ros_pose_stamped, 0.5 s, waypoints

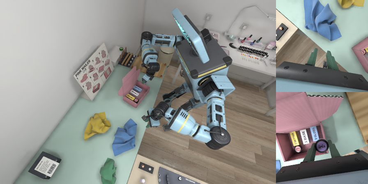R 441 -46 131, 17 -18 -97, -70 -71 1, 40. L 509 343 156, 27 -1 -96, -3 -100 0, 30. Base. Camera 701 658 1037, -16 -54 -82, -98 18 8
right_pose: {position: {x: 0.4407, y: -0.0461, z: 0.1313}, orientation: {x: 0.919, y: -0.374, z: 0.113, w: 0.053}}
right_gripper: {position: 0.0397}
left_pose: {position: {x: 0.5087, y: 0.3427, z: 0.1564}, orientation: {x: 0.990, y: -0.013, z: 0.137, w: 0.002}}
left_gripper: {position: 0.0301}
base: {forward: 0.0000, left: 0.0000, turn_left: 0.000}

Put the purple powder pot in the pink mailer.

right_pose: {position: {x: 0.4899, y: 0.0310, z: 0.0946}, orientation: {x: 0.919, y: -0.374, z: 0.117, w: 0.049}}
right_gripper: {position: 0.0357}
left_pose: {position: {x: 0.5086, y: 0.3429, z: 0.1563}, orientation: {x: 0.990, y: -0.013, z: 0.137, w: 0.002}}
base: {forward: 0.0000, left: -0.0001, turn_left: 0.000}
